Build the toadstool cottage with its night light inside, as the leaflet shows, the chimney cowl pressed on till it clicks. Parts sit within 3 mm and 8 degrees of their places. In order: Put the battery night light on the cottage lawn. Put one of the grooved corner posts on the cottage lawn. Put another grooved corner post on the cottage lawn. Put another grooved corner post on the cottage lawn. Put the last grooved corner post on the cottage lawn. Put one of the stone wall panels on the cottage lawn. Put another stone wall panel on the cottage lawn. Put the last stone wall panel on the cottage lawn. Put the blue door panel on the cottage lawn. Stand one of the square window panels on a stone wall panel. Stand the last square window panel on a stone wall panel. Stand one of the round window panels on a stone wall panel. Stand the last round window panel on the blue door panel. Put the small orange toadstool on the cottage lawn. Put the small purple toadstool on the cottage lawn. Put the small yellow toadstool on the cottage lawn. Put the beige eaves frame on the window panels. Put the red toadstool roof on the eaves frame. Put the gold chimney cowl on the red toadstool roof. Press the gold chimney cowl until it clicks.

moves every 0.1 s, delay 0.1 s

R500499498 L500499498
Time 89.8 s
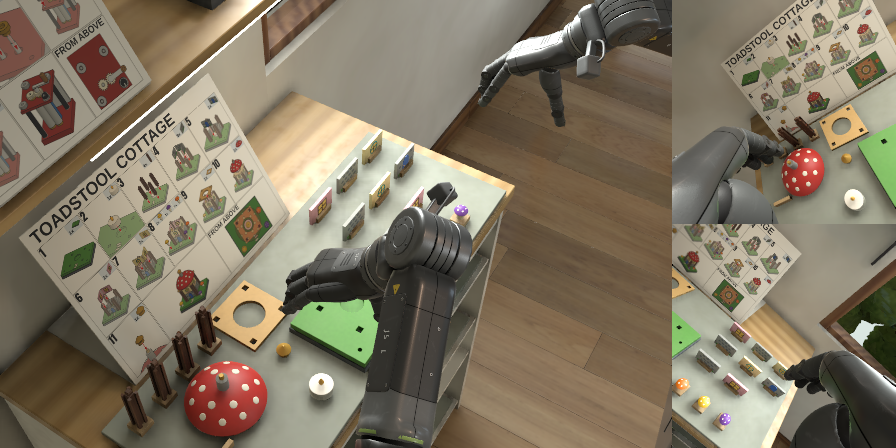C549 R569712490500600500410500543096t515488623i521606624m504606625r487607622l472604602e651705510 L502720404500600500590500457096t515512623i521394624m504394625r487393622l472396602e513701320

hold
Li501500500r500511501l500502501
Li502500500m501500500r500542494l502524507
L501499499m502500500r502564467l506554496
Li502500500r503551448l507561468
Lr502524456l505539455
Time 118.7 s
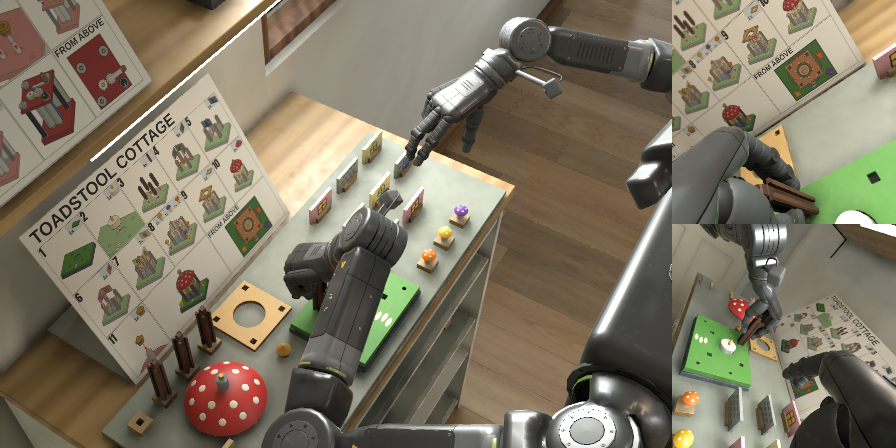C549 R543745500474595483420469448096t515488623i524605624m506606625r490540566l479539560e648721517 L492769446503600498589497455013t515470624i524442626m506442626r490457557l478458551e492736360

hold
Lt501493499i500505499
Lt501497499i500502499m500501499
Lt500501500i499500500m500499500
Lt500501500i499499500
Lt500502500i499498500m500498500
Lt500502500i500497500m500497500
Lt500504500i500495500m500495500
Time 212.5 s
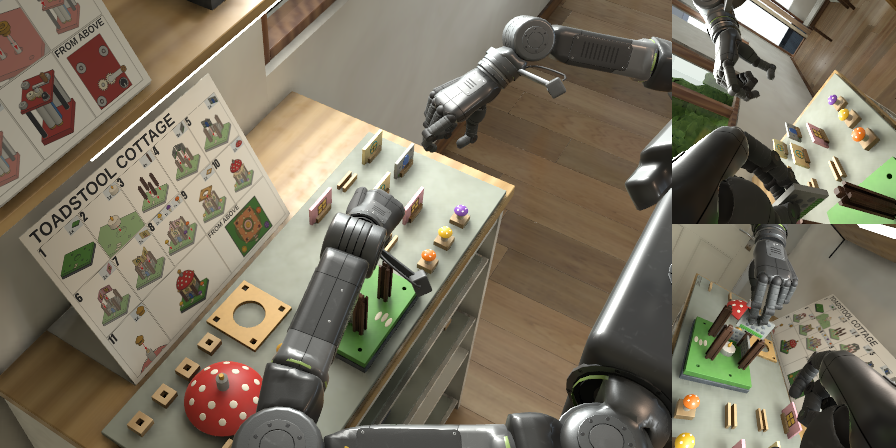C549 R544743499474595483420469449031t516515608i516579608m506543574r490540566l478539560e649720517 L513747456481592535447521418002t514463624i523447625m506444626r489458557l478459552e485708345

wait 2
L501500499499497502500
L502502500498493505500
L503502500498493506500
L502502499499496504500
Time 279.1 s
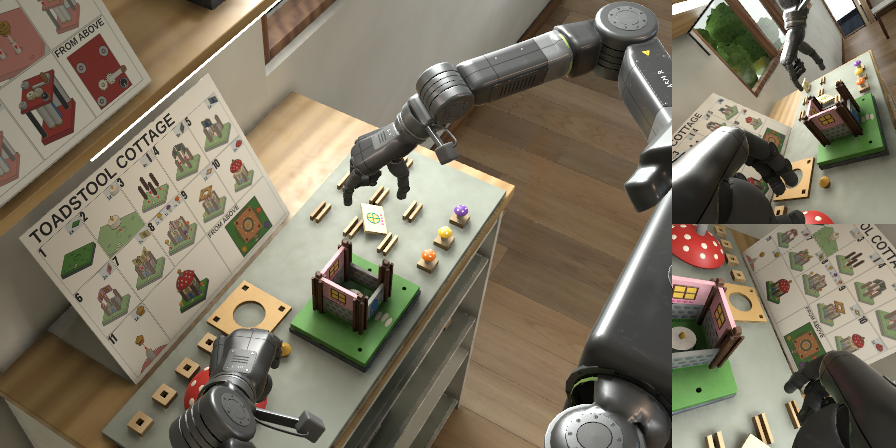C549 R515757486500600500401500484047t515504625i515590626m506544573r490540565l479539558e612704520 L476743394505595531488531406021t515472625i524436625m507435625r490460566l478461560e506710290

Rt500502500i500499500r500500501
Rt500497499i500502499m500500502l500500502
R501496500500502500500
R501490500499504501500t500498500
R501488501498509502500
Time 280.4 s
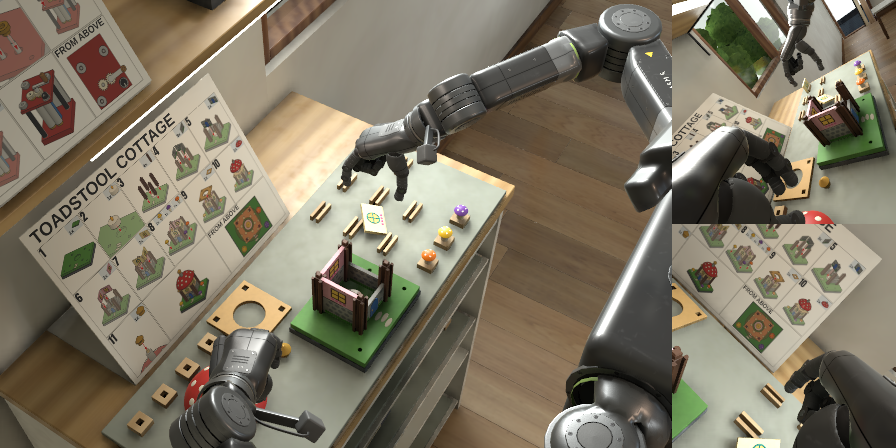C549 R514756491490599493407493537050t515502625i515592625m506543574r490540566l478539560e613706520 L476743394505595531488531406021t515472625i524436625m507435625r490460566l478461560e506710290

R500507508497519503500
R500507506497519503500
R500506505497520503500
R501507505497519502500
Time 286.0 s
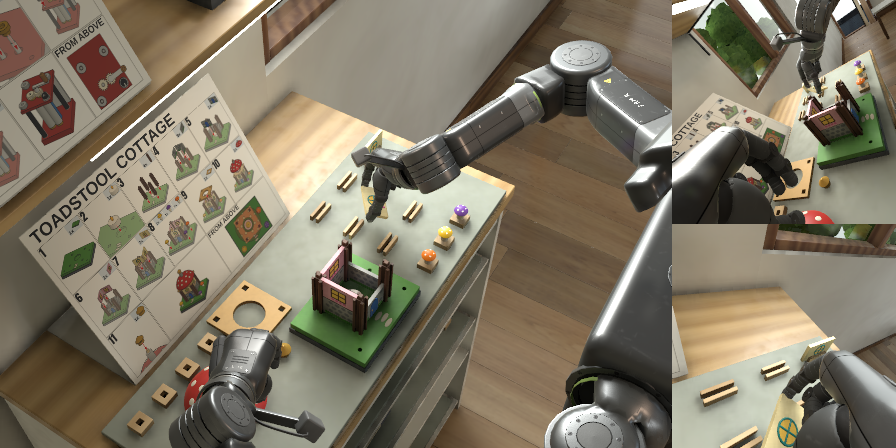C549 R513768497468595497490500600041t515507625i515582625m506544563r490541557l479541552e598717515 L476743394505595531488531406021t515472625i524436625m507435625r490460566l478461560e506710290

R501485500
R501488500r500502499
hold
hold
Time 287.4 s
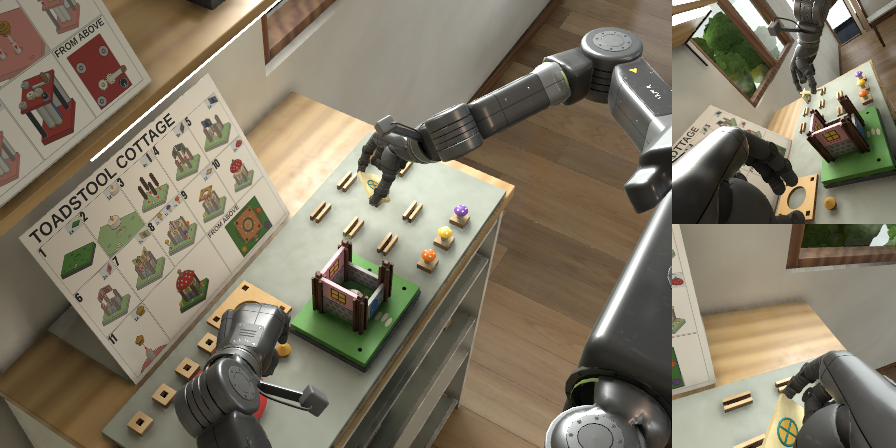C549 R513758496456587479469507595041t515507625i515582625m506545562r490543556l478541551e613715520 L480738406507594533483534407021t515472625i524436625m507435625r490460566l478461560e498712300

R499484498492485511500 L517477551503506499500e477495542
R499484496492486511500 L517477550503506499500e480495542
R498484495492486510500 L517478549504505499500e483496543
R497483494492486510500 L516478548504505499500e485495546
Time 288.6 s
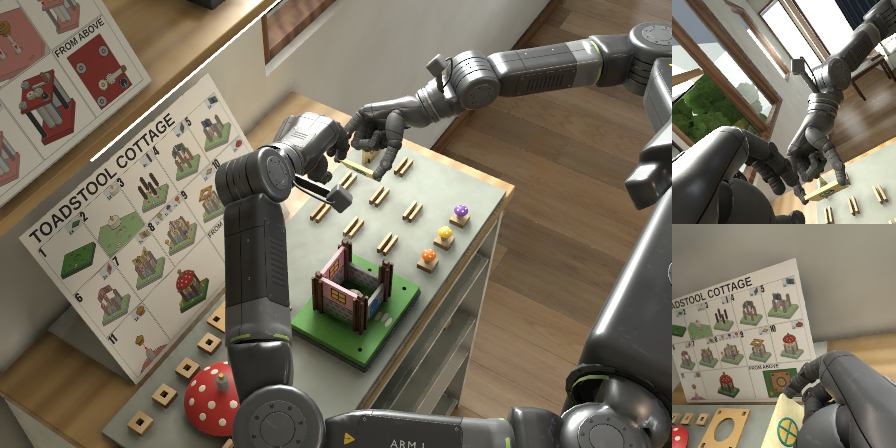C549 R507737487455551427417507555041t515507625i515582625m506545562r490543556l478541551e627715521 L499714468521589541462546419021t515472625i524436625m507435625r490460566l478461560e486706358

R495489492495490508500 L509515519
R498493494497494505500 L507519512
L506519509
L504511505
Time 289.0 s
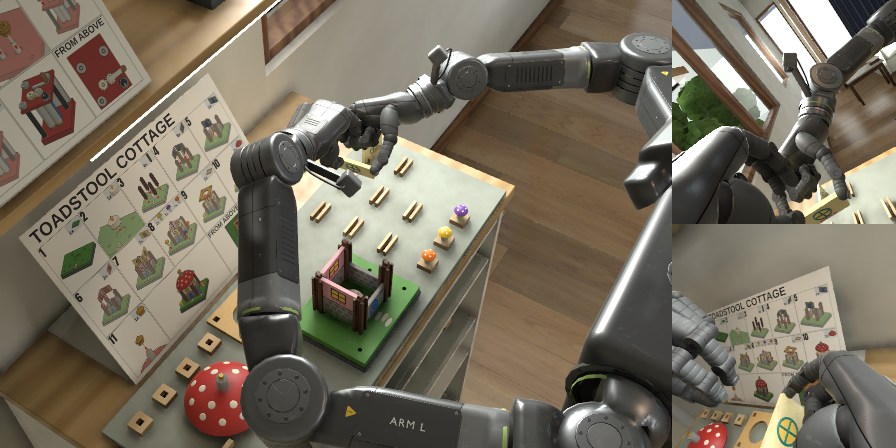C549 R506733484461543419410502544041t516508624i515582625m506545562r490543556l478541551e625719520 L503721476522588541462547420021t515472625i524436625m507435625r490460566l478461560e487710364

hold
Rt500512500 L500499498
hold
hold
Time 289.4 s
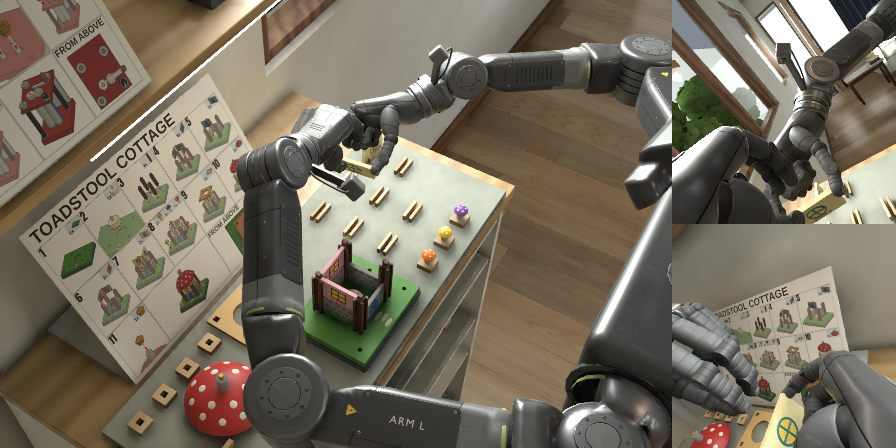C549 R506733484461542418410502544041t516507624i515582625m506545562r490543556l478541551e625719520 L503723477522588542462547420021t515472625i524436625m507435625r490460566l478461560e487710364

hold
R500499497 L500498498
L500498497
hold
R500498498
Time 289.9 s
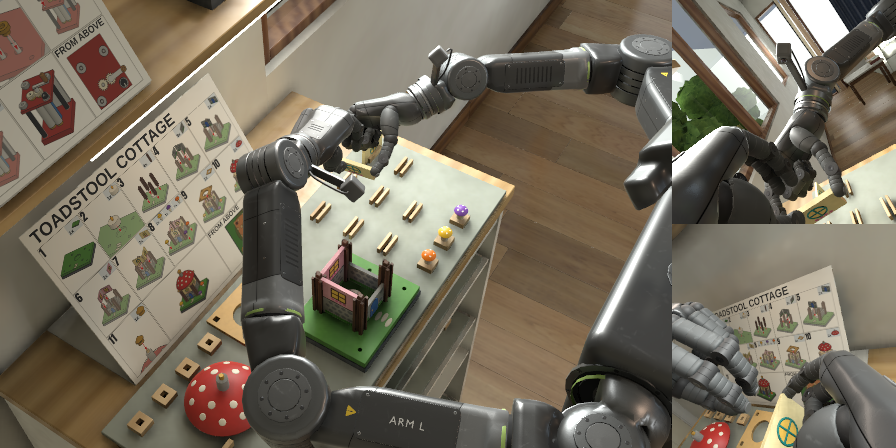C549 R506733484461542418410502544041t516507625i515582625m506545562r490543556l478541551e625719520 L503723477522588542462547420021t515472625i524436625m507435625r490460566l478461560e487710364

hold
R500499498
L501502500
L502508503501500499500
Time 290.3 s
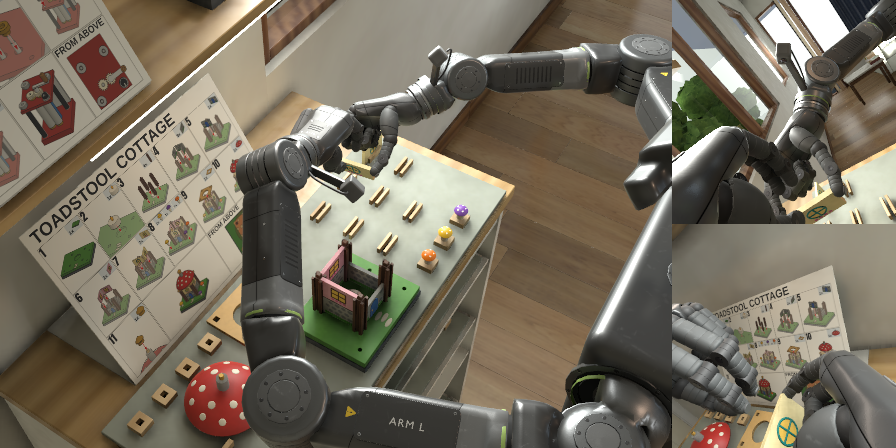C549 R506733484461542418410502544041t516507625i515582625m506545562r490543556l478541551e625719520 L503723477522588542462547420021t515472625i524436625m507435625r490460566l478461560e487710364

L504512505501500498500
L504512505e502508505
L504510505e502505505
L503510504501500500500e501503504
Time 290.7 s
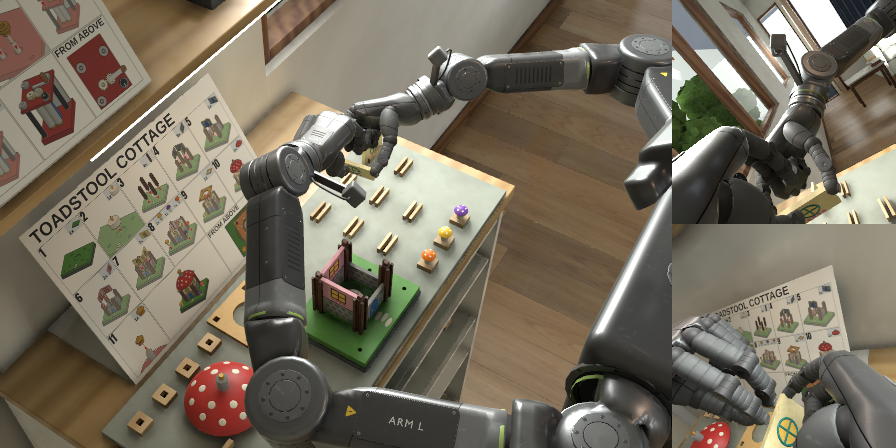C549 R506733484461542418410502544041t516507625i515582625m506545562r490543556l478541551e625719520 L504728479523588542463548421021t515472625i524436625m507435625r490460566l478461560e488713365

L503511504e501504504
L503510503e502507505
L503507503e502506505
hold
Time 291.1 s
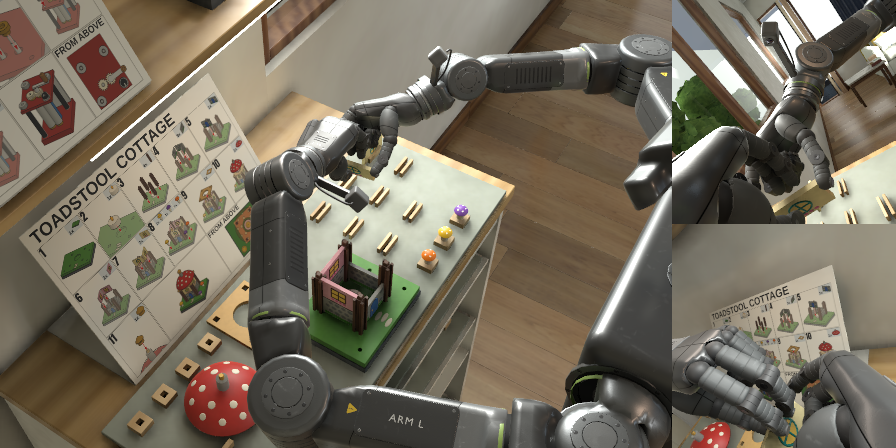C549 R506733484461542418410502544041t516507625i515582625m506545562r490543556l478541551e625719520 L505733482524587543463549421021t515472625i524436625m507435625r490460566l478461560e488716367

L501500499
hold
hold
Lt500493499i500504500m500505500
hold
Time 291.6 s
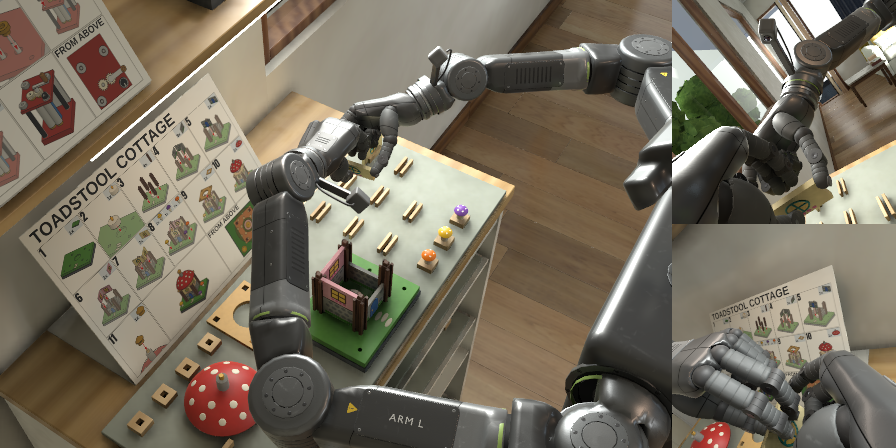C549 R506733483461542418410502544041t516507625i515582625m506545562r490543556l478541551e625719520 L506733482523587543463549421019t515471625i524436625m507436625r490460566l478461560e488716367

Lt500494500m500505500
Lt500496500i500504500m500505500
Rt499512499 Lt500497500i500504500m500505500
Lt500495500i500504500m500505500
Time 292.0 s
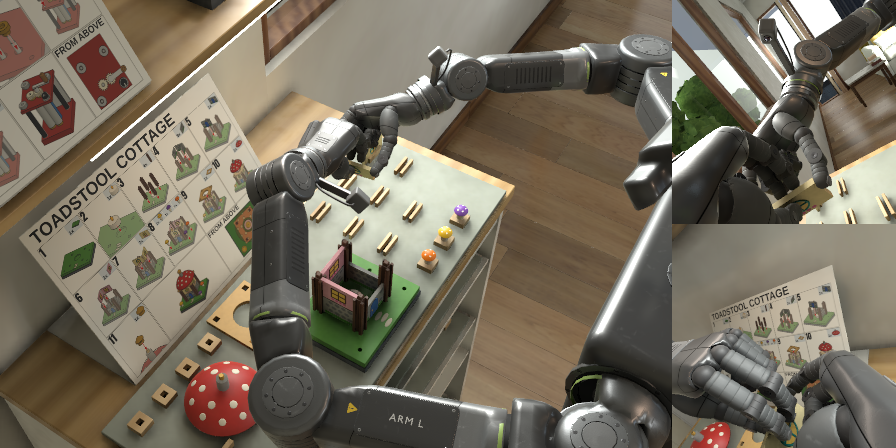C549 R506733484461542418410502544041t515507624i515582625m506545562r490543556l478541551e625719520 L505733482523587543463549421007t515464625i524442625m507443626r490460566l478461560e488716367

Lt500501500i500505500m500506500
Lt500501500i500504500m500503500
Li500505500m500500499
Lt500495499i499500500m499503499
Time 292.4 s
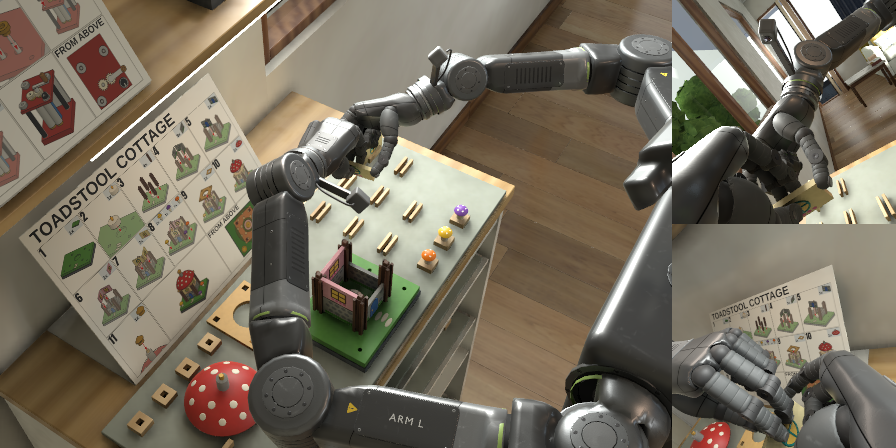C549 R506733483461542418410502544041t514507624i515582625m506545562r490543556l478541551e625719520 L506733482523587543463549421005t515465625i524446626m507446626r490460566l478461560e488716367

Lt501490497i499501499m499505498r500500498l500499498
Rt502512500 Lt501490497i499502498r500500497l501500497
Lm500505498l501499497
Li499503499r500500497l501499497
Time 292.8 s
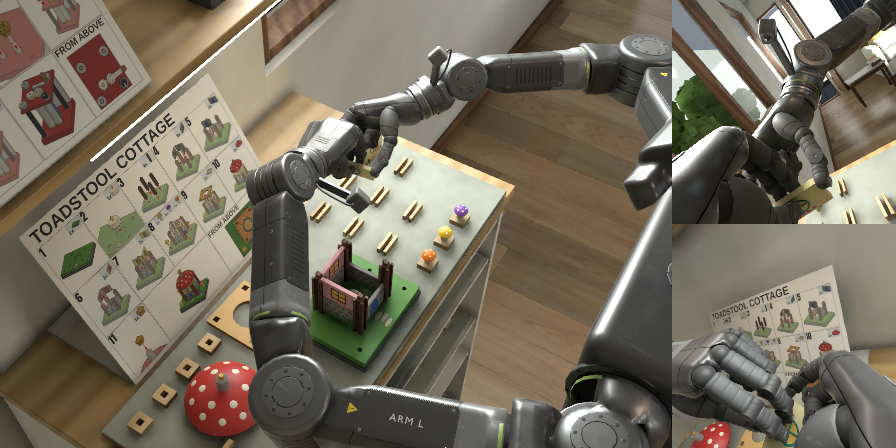C549 R506733484461542418410502544041t515507624i515582625m506545562r490543556l478541551e625719520 L506733482523587543463549421002t515463624i524446625m506446626r490460563l479461557e488716367

Lr500500497
Lt500492498l500500498
Lr500500497l500500498
Rt500507500i500494500
Rt500501500i500499500
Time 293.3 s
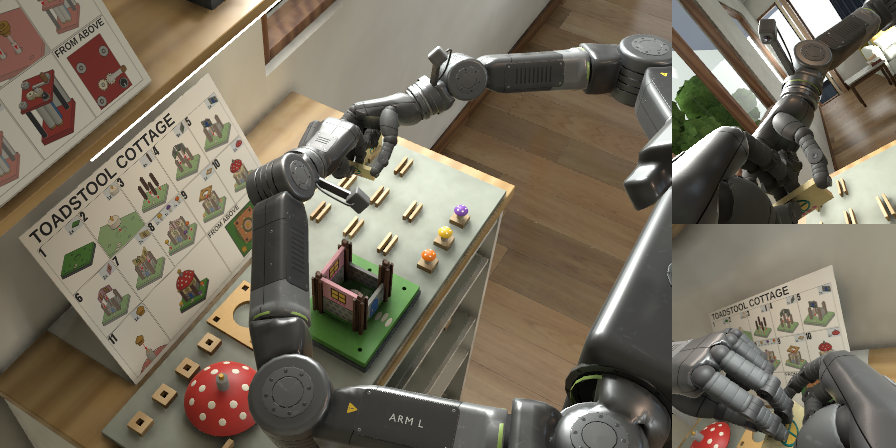C549 R506733484461542418410502544041t515507624i515582625m506545562r490543556l478541551e625719520 L506733482523587543463549421002t515463625i523446625m507446626r490460560l479460554e488716367

Rt500499500i500501500 Lr499499499l500499499
Rt500498500i500501500
Rt500498500i500502500
Rt500497500i500502500 Lr500499499l500500499
Rt500495500i500507500m500499504r500499502l500499502
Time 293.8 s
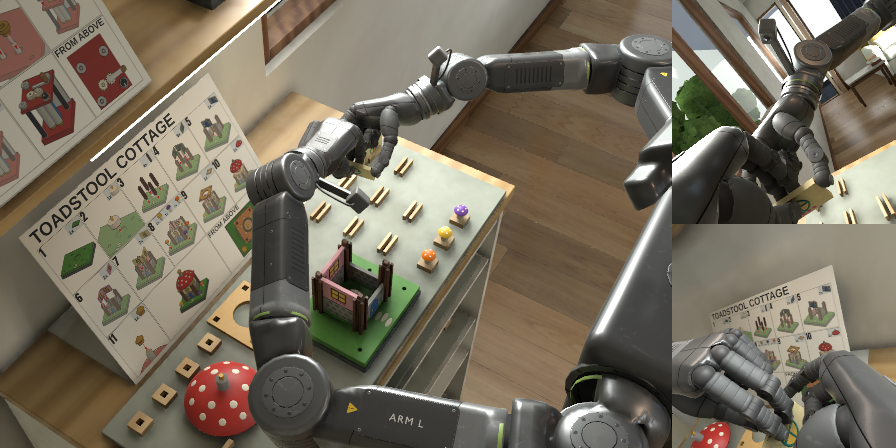C549 R506733484461542418410502544045t515505624i515585625m506545562r490543556l478541551e625719520 L505733482523587543463549421002t515463625i523446625m507447626r490459558l478459553e488716367

Rt500497500m500498507r500498506l500499503
Rm500498507r500499505
Rm500500506r500499503l501499505
R502497502m500501505r500500502
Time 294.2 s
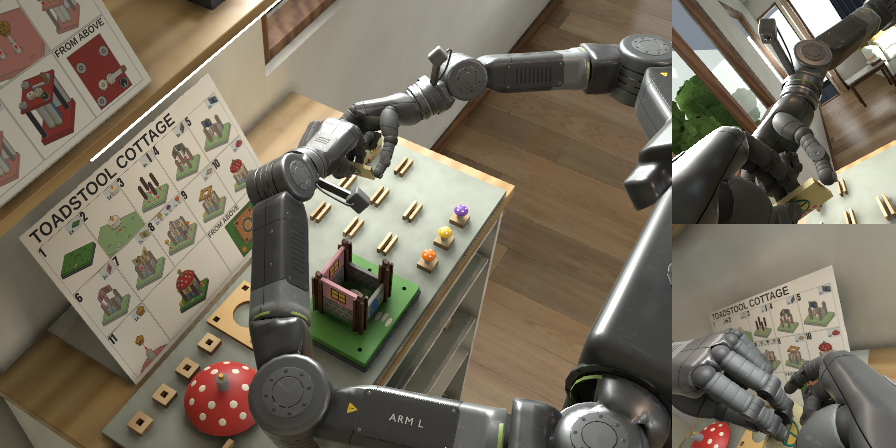C549 R506733484461542418410502544050t515501624i515591625m506542569r490541561l478540554e625719520 L506733482523587543463549421002t515463625i523446625m507447626r490458557l478459552e488716367

R505493508r500500502l500500503
R508490514r500500502l500500502
R510489517m500500501r500500502
R510491516501499501500r500500502
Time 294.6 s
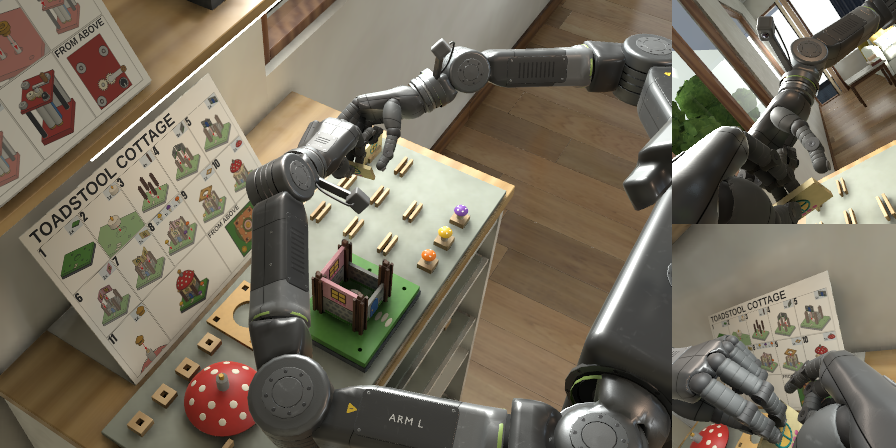C549 R508731488461542418410502544051t515501624i515591625m506544574r490541563l478540558e627719521 L506733482523587543463549421002t515463625i523446625m507447626r490458557l478459552e488716367

R510493512504497502500r500500502l501500501
R510496508508495502500
R512499505512492503500r500499501
R515502504514491504500 L501500494499501501500
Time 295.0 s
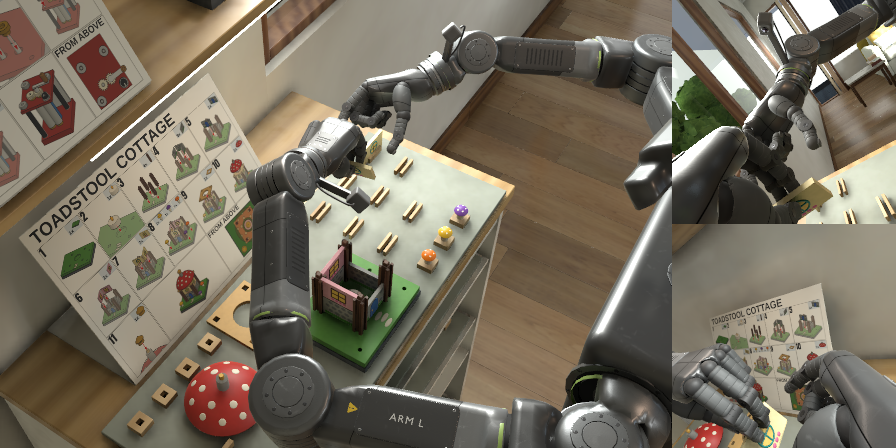C549 R512729493463548420408497540051t515501624i515591625m506543574r490541565l479539559e630719520 L506733482523587543463549421002t515463625i523446625m507447626r490458557l478459552e488716367

R517504503515490505500 L503503487496502503500
R518505501516490505500e511499499 L505507478493502505500
R517505500516489505500e510498499 L507511467490503506500
R516504500516489505500e507497500 L509514461489504507500
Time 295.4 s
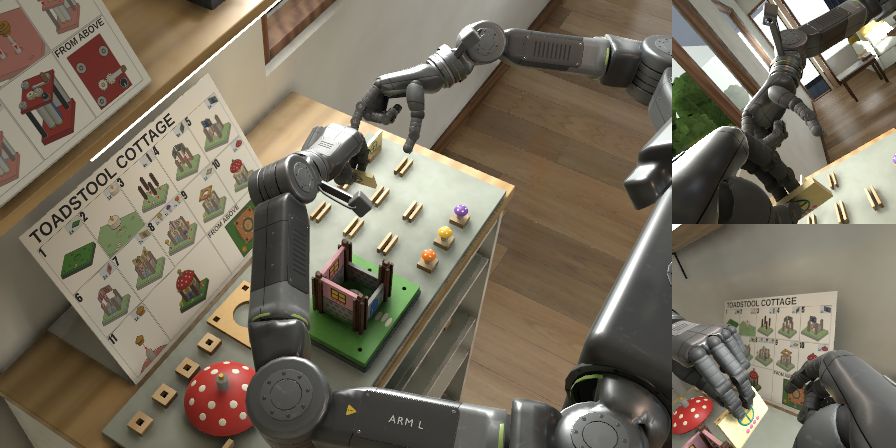C549 R519732495470562427405483525051t515501624i515591625m506543574r490540566l479539559e634719520 L507735476520591536459541419002t515463625i523446625m507447626r490458557l478459552e487713362

R515505499516489505500 L509516459488504508500
R515505500516490505500 L508516465487504508500
R516504500516490505500 L507512474487504508500
R516506500515490505500 L505511484489504507500
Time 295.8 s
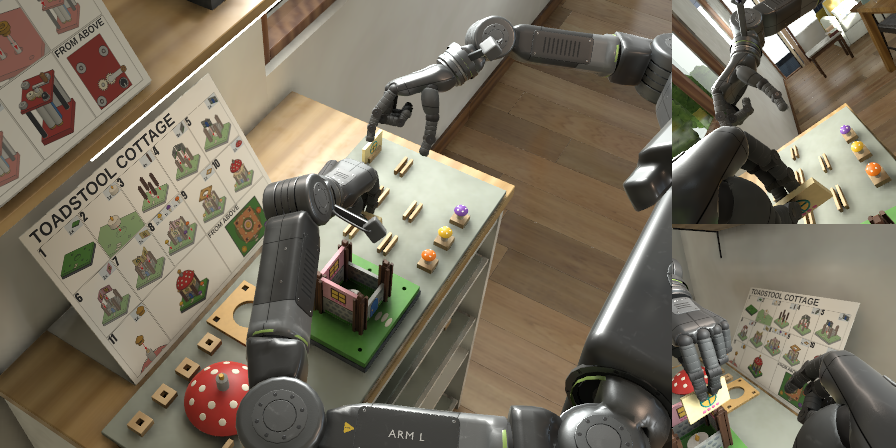C549 R526735496475575439404472505051t515501624i515591625m506543574r490540566l479539559e638718520 L510742460511597519451522416002t515463625i523446625m507447626r490458557l478459552e486708355

R516506500515490505500 L503510492492503505500
R516505500516490505500 L501507497496502503500
R515505500516490505500 L500503498498501501500
R516505499516490504500
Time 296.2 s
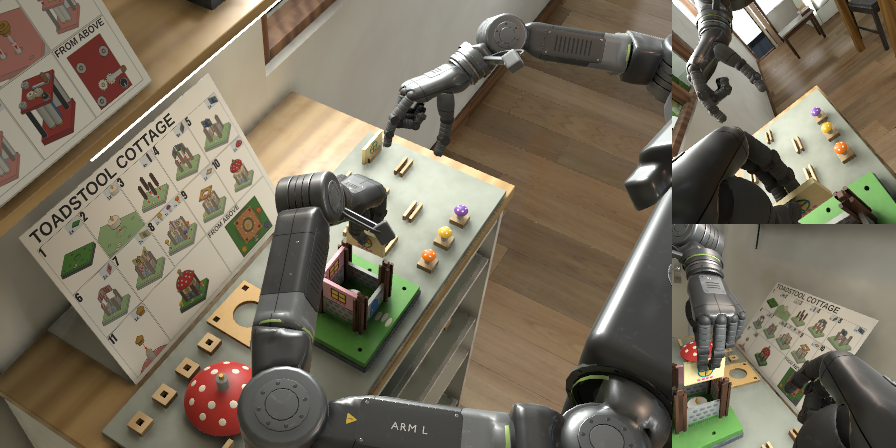C549 R532738498477585454407466485051t515501624i515591625m506543574r490540566l479539559e642718519 L511746457506599509446511416002t515463625i523446625m507447626r490458557l478459552e486706357

R516505499516489504500
R516505499516489505500
R516506499515490505500 Lt499492497i500502499r500499500
R516506500515491505500
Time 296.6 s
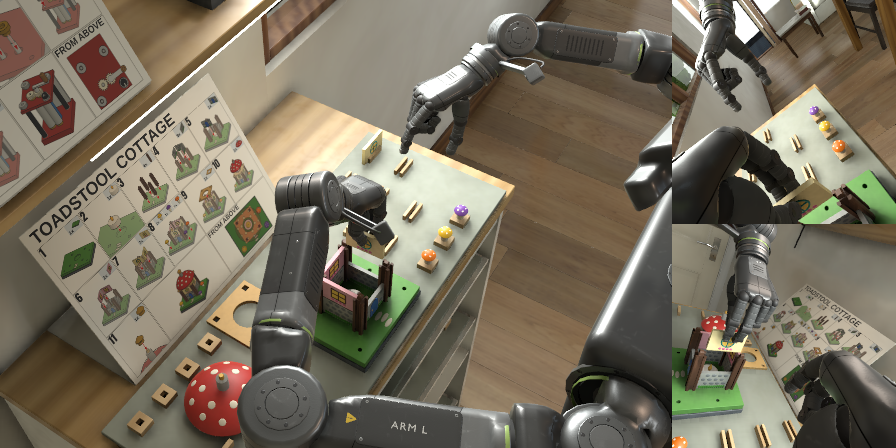C549 R538741498476592470413466464051t515501624i515591625m506543574r490540566l479539559e646717518 L511746457506599509446510416002t515463625i523446625m507447626r490458557l478459552e486706357

R514505500514491504500
R510503499510493503500
R505501498
L500499499
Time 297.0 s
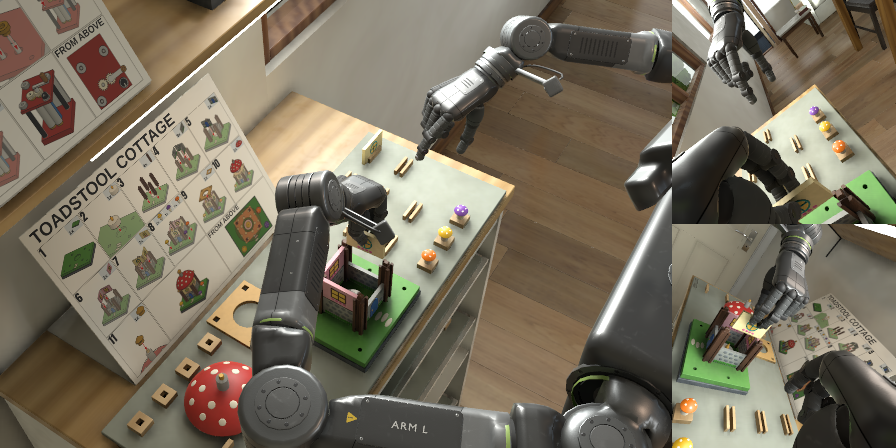C549 R543743499473595483420469449051t515501624i515591625m506543574r490540566l479539559e650715518 L511746457506599509446510416002t515463624i524445625m507447626r490457557l478459552e486706357

hold
hold
L501500499
L501502499502502501500
L501504499503504501500e500502499
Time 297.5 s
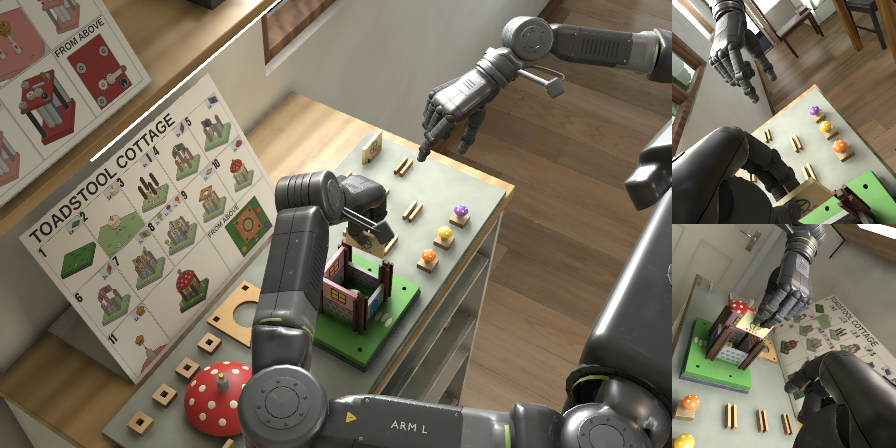C549 R543743499474595483420469449051t515501624i515591625m506543574r490540566l479539559e650715518 L511747457506599509446511416002t515463624i524445625m507447626r490457557l478459552e486707357

L501504498
L500503498
L500503498
L500503499
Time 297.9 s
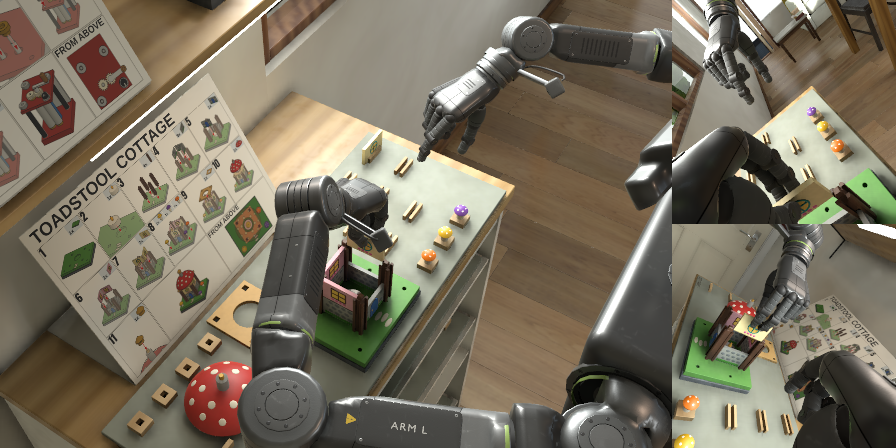C549 R543743499474595483420469449051t515501624i515591625m506543574r490540566l479539559e650715518 L511748457505599511443512419002t515463624i524445625m507447626r490457557l478459552e486707357

L500504499
L501505498
L501505498
L500505498
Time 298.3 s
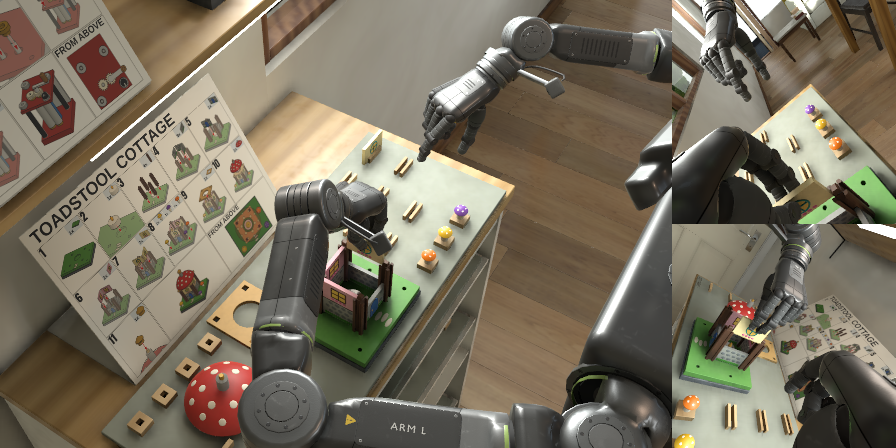C549 R543743499474595483420469449051t515501624i515591625m506543574r490540566l479539559e650715518 L511751457505599511443512418002t515463624i524445625m507447626r490457557l478459552e486709357

L500505499
L500505499t499493498m499506497
L501505499
L500505498
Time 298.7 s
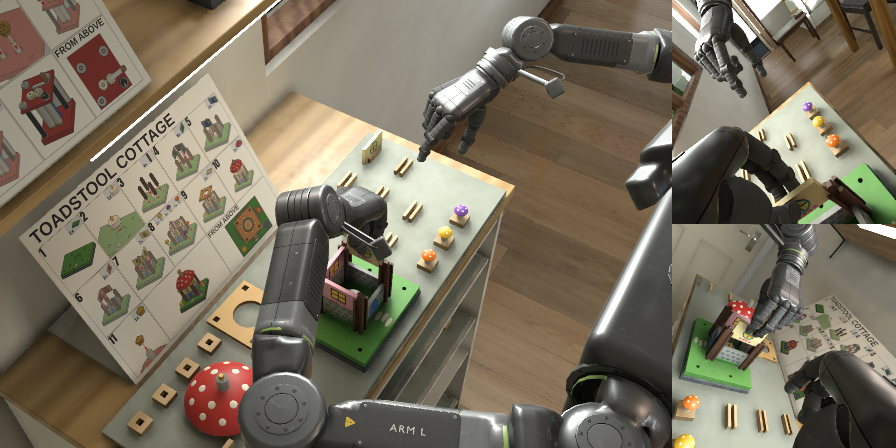C549 R543743499474595483420469449051t515501624i515591625m506543574r490540566l479539559e650715518 L511753457505599511443512418002t515463624i524445625m506447626r490457557l478459552e486710357

L501505498
L500504498
L500505499
L500505499
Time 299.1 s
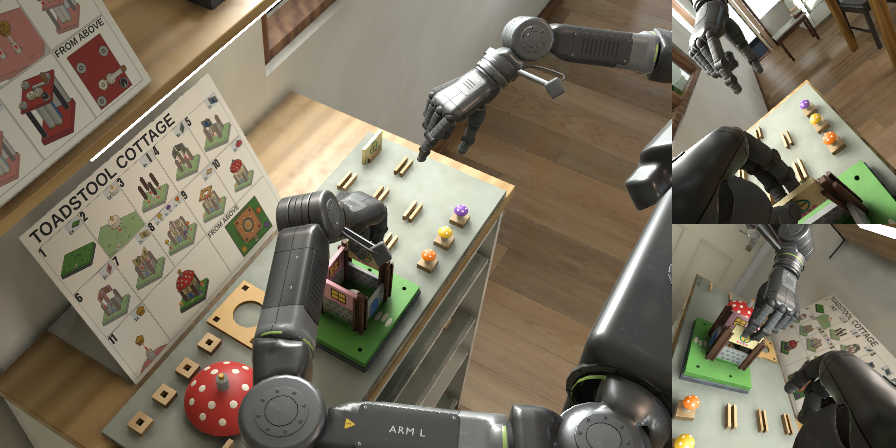C549 R543743499474595483420469449051t515501624i515591625m506543574r490540566l479539559e650715518 L511756457505599511443512418002t515464624i524445625m506447626r490457557l478459552e486712357

L501505499
L501504499
L500505499
L500505498
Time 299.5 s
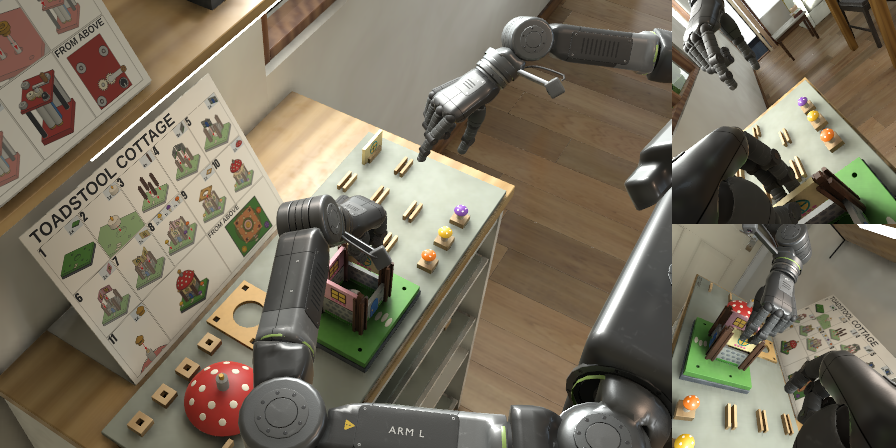C549 R543743499474595483420469449051t515501624i515591625m506543574r490540566l479539559e650715518 L511758457505599511443512418002t515464624i524445625m506447626r490457557l478459552e486713357

L500505498
hold
hold
hold
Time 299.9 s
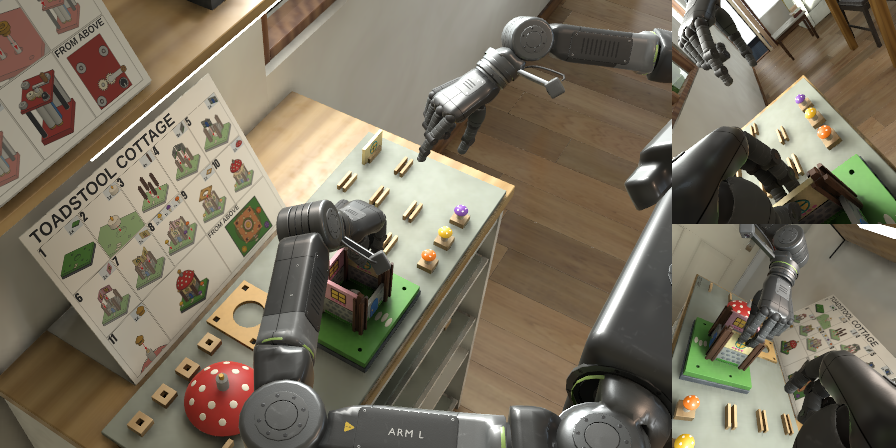C549 R543743499474595483420469449051t515501624i515591625m506543574r490540566l479539559e650715518 L511760457505599511443512418002t515464624i524446625m506447626r490457557l478459552e486714357

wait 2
Ri501501500m500500501
Rt500497500i503505500m500501512
Rt500492500i505509500m499513534
Rt500488499i506509500m499544547
Rt500490499i506509499m500558537
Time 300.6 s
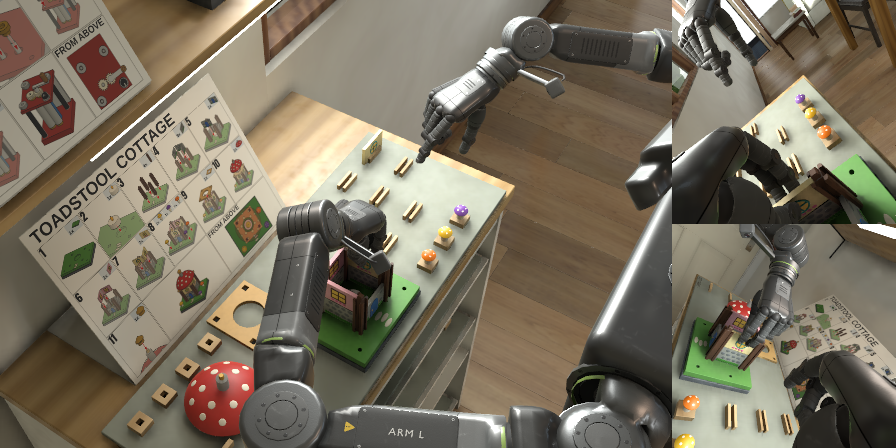C549 R543743499474595483420469449070t515494624i520601626m505556609r490540566l479539559e650715518 L511760457505599511443512418002t515464624i524446625m506447626r490457557l478459552e486714357

Rm501548516
Rm501525502
Rm501509500
Rm501504500
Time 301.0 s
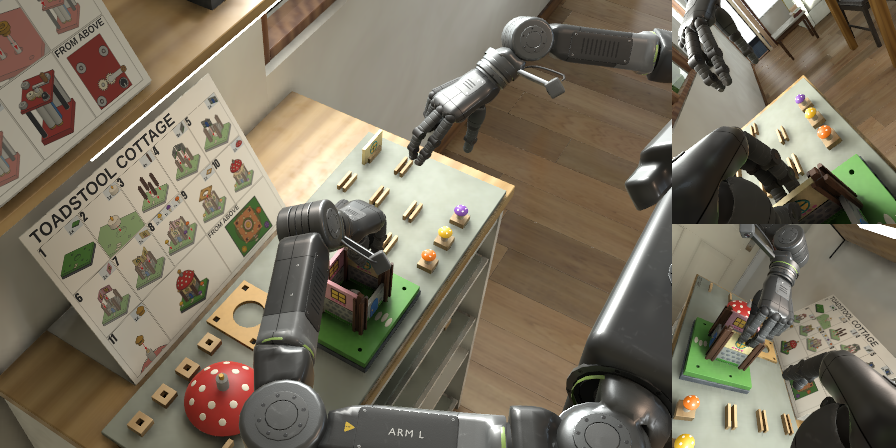C549 R543743499474595483420469449096t515488623i523604625m506605626r490540566l479539559e650715518 L511760457505599511443512418002t515464624i524446625m506447626r490457557l478459552e486714357

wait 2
Rt500509502i500495501m500495500 Lt499496499i500501500m500502499
Rt500515502i500489501m500489500 Lt500499500i500501500m500501500
Rt500515501i500489500m500489500 Lt500501500i500499500m500499500
Rt500510500m500489500 Lt500502500i500498500m500498500
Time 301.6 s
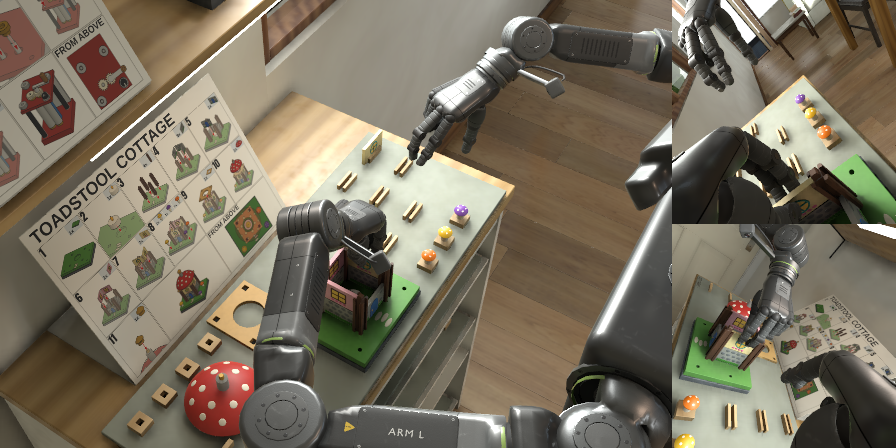C549 R543743499474595483420469449083t515499625i523595627m507599626r490540566l479539559e650715518 L511760457505599511443512418004t515464625i524445625m506447626r490457557l478459552e486714357

Rt500508499i501493499m500488500 Lt500502500i500497500m500498500
Rt500510500i501489500m500488500 Lt500503500i500497500m500497500
Rt500512500i500488500m500488500 Lt500507500i500492500m500490500r500501502l500501502
Rt500511500i500488500m500488500 Lt500505499m500491499r500502504l501502503
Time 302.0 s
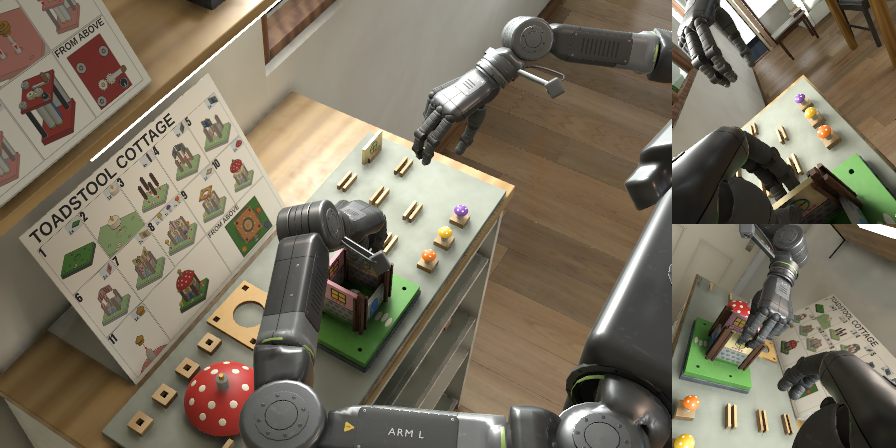C549 R543743499474595483420469449058t515511625i524584626m506585626r490540566l479539559e650715518 L511760457505599511443512418010t514467625i524442625m506444626r490457557l478459552e486714357

Rt500509500i500488500m500488500 Lr500500504l501501505
Rt500509500i500488500m500487500 Lt501500500r500500504l501501504
Rt500509500i500492500m500494500 Lr500499503l500500504
Rt500504500i500494500m500494500 Lr500500502l500500502
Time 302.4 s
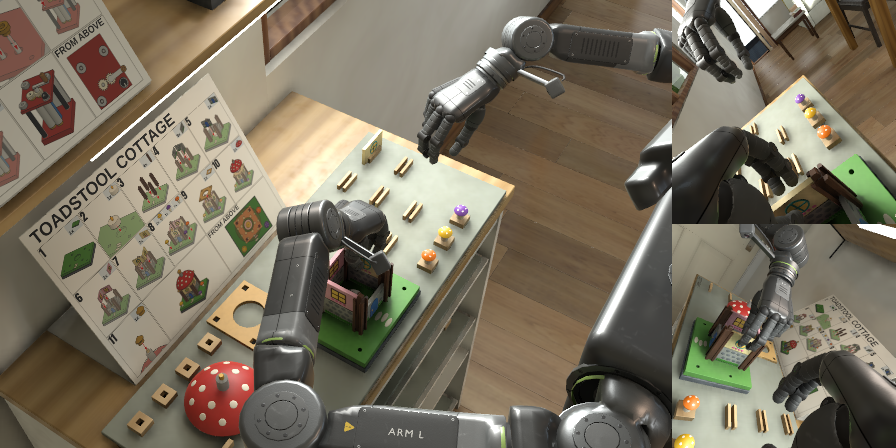C549 R543743499474595483420469449031t515523625i524569626m506569626r490540566l479539559e650715518 L511760457505599511443512418021t515471624i524436625m506436625r490458563l479461557e486714357

Rt500505500 Lr500500502l500500502
Rt501503499i500497499m500496499 Lr500501501
Rt500502500i500499500m500498500 Lr500501501
Rt500501500 Lr500501501
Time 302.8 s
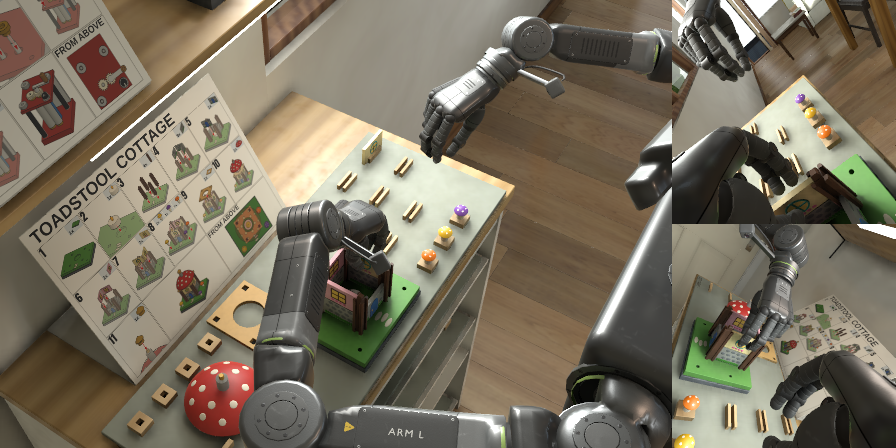C549 R543743499474595483420469449020t515529624i524564625m506565625r490540566l479539559e650715518 L511760457505599511443512418020t515471624i524436625m506435625r490459565l478461559e486714357

R499500501501502499500 L500494499
R496502506501505498500 L500484498501499500500
R492505511500509498500 L497476492502497499500e498487490
R488507515500512497500 L489474478503493498500e496486470
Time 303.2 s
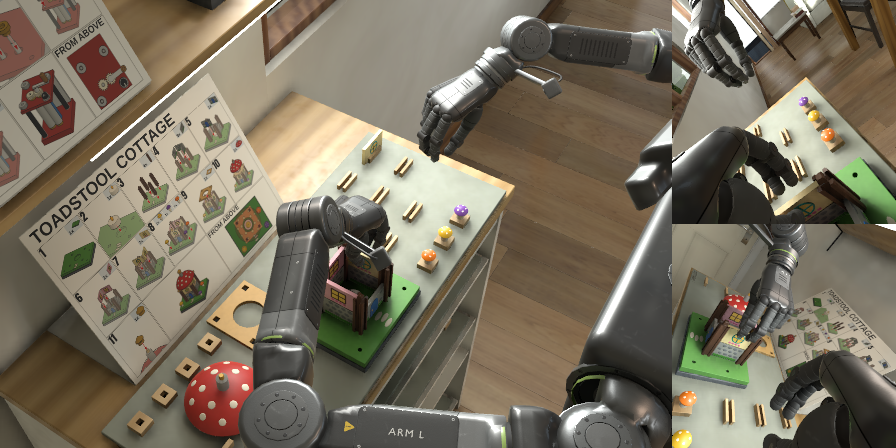C549 R542745502475596485416471454020t515529625i524565626m506564626r490540566l479539559e649715518 L511755457506599512445513418020t515471624i524436625m506435625r490459566l479461560e486711355

R486509518500514496500 L481477464503490498500
R485510519500515495500 L476484455503490498500
R485510520501516496500 L474488452504491498500
R485510521501516496500 L474493450503491498500e508501444
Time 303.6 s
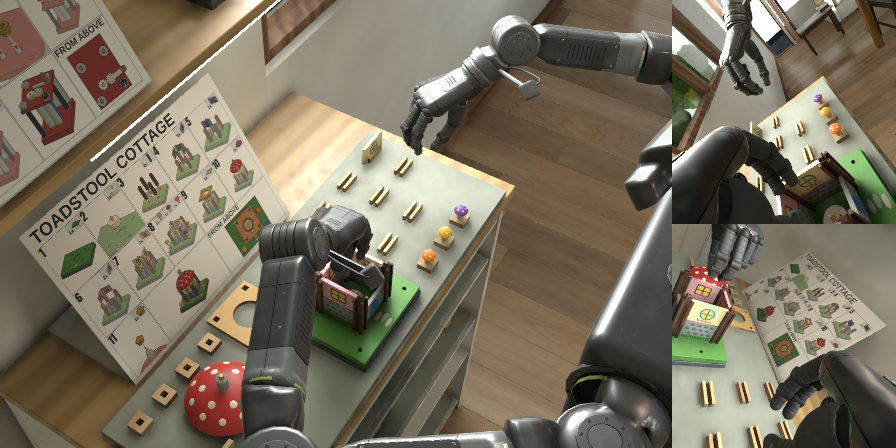C549 R536749510478597490407476473020t515529625i524565626m506564626r490540566l479539559e645717519 L502748441506598518457519412020t515471624i524436625m506435625r490459566l479461560e486710334

R486510522501516495500 L474495449503491498500e512500445
R485510521500516495500 L474495450503491498500e516500445
R485511521500516495500 L474495451503491498500
R485511522501517496500 L473494450503491498500
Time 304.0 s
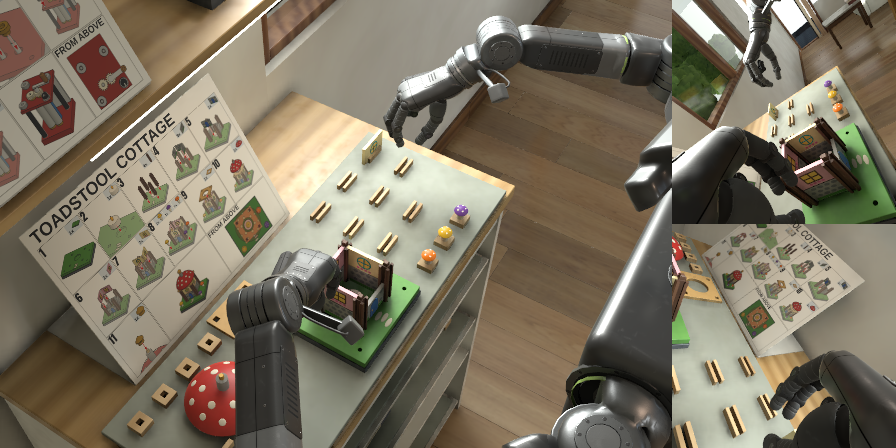C549 R530754520483598494402483495020t515529625i524565626m506564626r490540566l479539559e638719520 L491746420506597524470524408020t515471624i524436625m506435625r490459566l479461560e492710312

R485511522501516496500 L473495450503491498500
R483514524501516495500e477501502 L474495450503491498500
R482515526501516495500 L475495454503491499500
R483515525501516496500 L479496461503492499500
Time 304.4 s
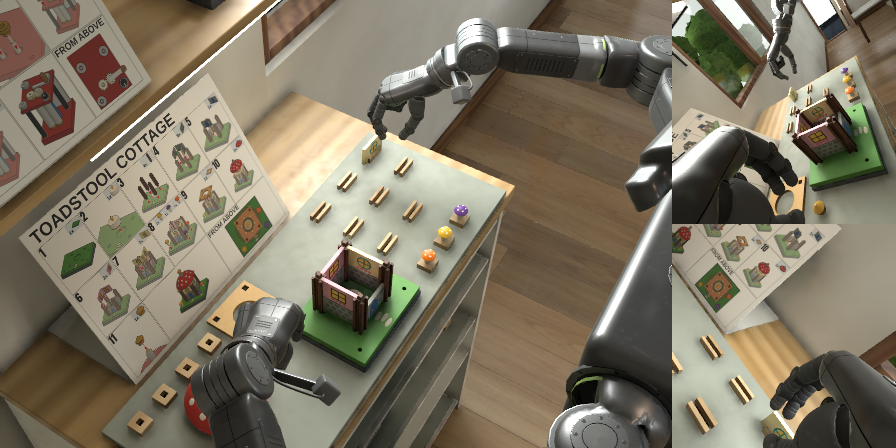C549 R523760530489599497402490518020t515529625i524565626m506564626r490540566l479539559e629720520 L480744400505596529482529406020t515471624i524436625m506435625r490459566l479461560e503710294

R486516522501516496500 L485497472502495499500
R488516519500516495500 L493498485501497499500
R490515514500516495500
R493514511501515496500
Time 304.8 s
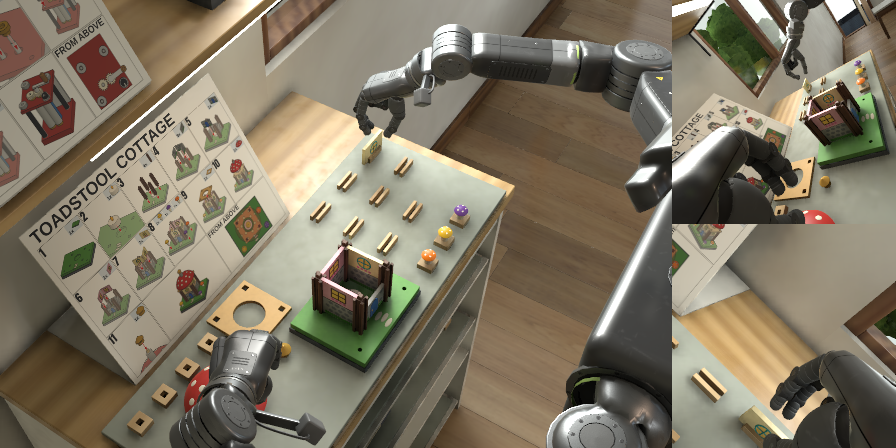C549 R517767538495600499408496539020t515529625i524565626m506564626r490540566l479539559e620722520 L476743393504595531488532406020t515471624i524436625m506435625r490459566l479461560e507709289

R496514507501513497500
R498513504501511497500
R499514501500507498500
R500515500500503499500
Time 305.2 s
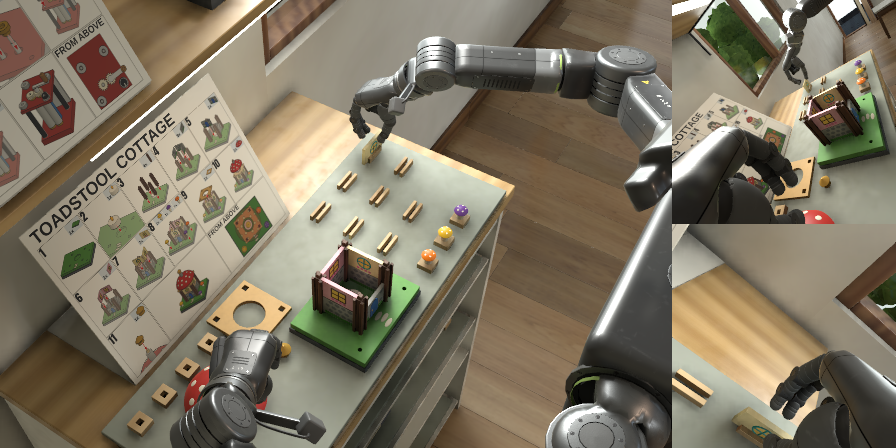C549 R516772540499600500415499552020t515529625i524565626m506564626r490540566l479539559e616723519 L476743393504595531488531406020t515471624i524436625m506435625r490459566l479461560e507709289

R501514500
R501507499
hold
hold
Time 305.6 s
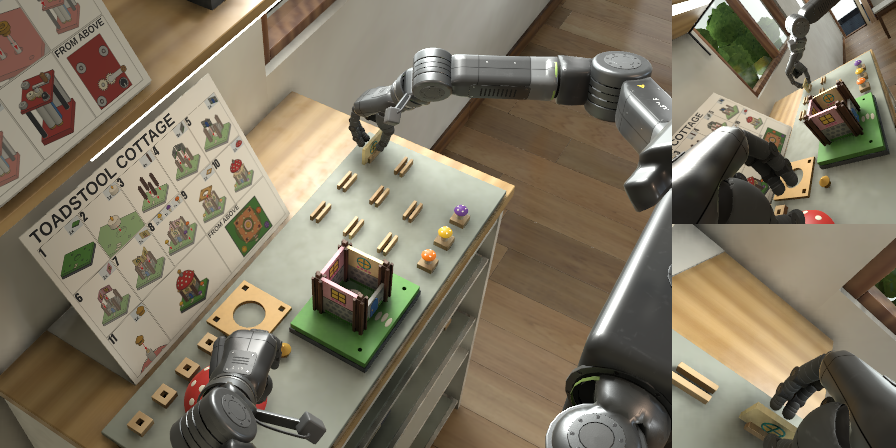C549 R516777540500600500416500554020t515529625i524565626m506564626r490540566l479539559e615726518 L476743393504595531488531406020t515471624i524436625m506435625r490459566l479461560e507709289

hold
R501499500
hold
R502499502 L501499501
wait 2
L501499500
